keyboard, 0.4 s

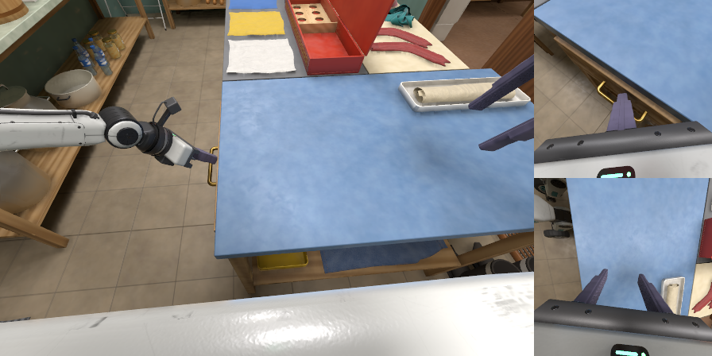R 374 257 287, -7 97 25, 9 -24 97, 71. L -159 497 403, 44 82 38, 75 -10 -66, 0. Base. Head -5 56. Camera 1249, 0 83 56, 100 0 0

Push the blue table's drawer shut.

L> d6 w1
